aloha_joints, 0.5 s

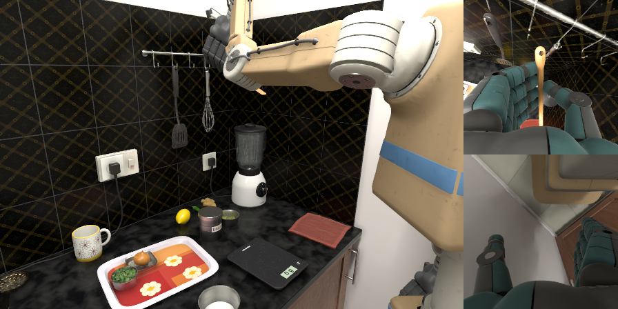R joints -10 -8 75 -9 -65 -91, 278 -190 688, 0 0 -100, 0 100 0, 156, tips 0 -96 181, 43 93 184, 14 93 184, -14 93 184, -43 93 184. L joints 71 45 67 21 -107 143, 720 502 1485, 53 29 -80, 78 -54 32, 6, tips 0 17 179, 43 -15 183, 14 -15 183, -14 -15 183, -43 -15 183. Torso joints 728. Camera -463 468 1451, 96 -1 -28, -1 -100 0
[1.234, 0.792, 1.167, 0.358, -1.865, 2.497, 0.04, 0.000, 0.017, 0.179, 0.043, -0.015, 0.183, 0.014, -0.015, 0.183, -0.014, -0.015, 0.183, -0.043, -0.015, 0.183, -0.178, -0.142, 1.300, -0.150, -1.130, -1.583, 1.00, 0.000, -0.096, 0.181, 0.043, 0.093, 0.184, 0.014, 0.093, 0.184, -0.014, 0.093, 0.184, -0.043, 0.093, 0.184, 0.728]

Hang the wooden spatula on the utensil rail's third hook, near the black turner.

[1.346, 0.891, 0.856, 0.608, -1.770, 2.520, 0.00, 0.000, -0.002, 0.171, 0.043, -0.005, 0.179, 0.014, -0.005, 0.179, -0.014, -0.005, 0.179, -0.043, -0.005, 0.179, -0.177, -0.141, 1.300, -0.148, -1.131, -1.583, 1.00, 0.000, -0.096, 0.181, 0.043, 0.093, 0.184, 0.014, 0.093, 0.184, -0.014, 0.093, 0.184, -0.043, 0.093, 0.184, 0.728]
